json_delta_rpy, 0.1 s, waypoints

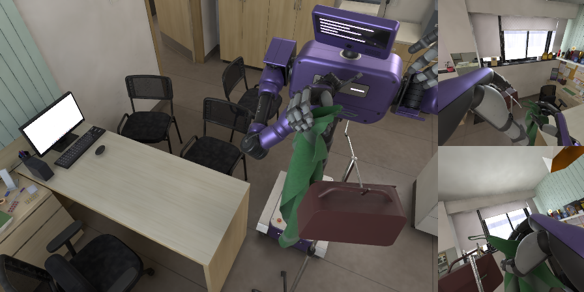R 633 -24 875, 90 36 -22, 43 -74 52, 51, tips 26 39 217, 37 122 219, 7 112 219, -22 115 212, -48 115 191. L 519 191 1134, 13 -59 -80, -99 0 -15, 168, tips 26 19 216, 37 -182 218, 7 -183 219, -22 -184 213, -49 -181 180. Camera 1472 24 1593, -60 -33 -72, -45 89 -3

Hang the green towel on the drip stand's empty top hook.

{"right": {"position": {"x": 2.1, "y": 3.1, "z": -5.6}, "rotation": {"roll": -0.1, "pitch": 0.1, "yaw": 0.4}, "grip": 0.22, "thumb": {"thumb_x": 5.2, "thumb_y": 29.3, "thumb_z": -6.2}, "index": {"index_x": -0.9, "index_y": -18.6, "index_z": -4.2}, "middle": {"middle_x": -0.4, "middle_y": -6.5, "middle_z": -2.9}, "ring": {"ring_x": 0.1, "ring_y": -1.6, "ring_z": -0.5}, "little": {"little_x": 0.0, "little_y": 0.2, "little_z": 0.0}}, "left": {"position": {"x": -0.7, "y": -0.1, "z": 0.1}, "rotation": {"roll": -0.2, "pitch": -0.4, "yaw": -0.2}, "index": {"index_x": 0.0, "index_y": 0.1, "index_z": 0.0}}}
